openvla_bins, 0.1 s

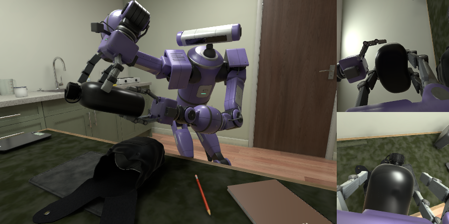R -202 -64 525, -42 89 -15, -61 -16 77, 128. L -123 -29 595, -77 -17 -62, -23 97 2, 75. Camera 329, -3 -97 -22

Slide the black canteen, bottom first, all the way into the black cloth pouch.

126 133 127 128 128 128 255 128 128 128 128 128 128 130
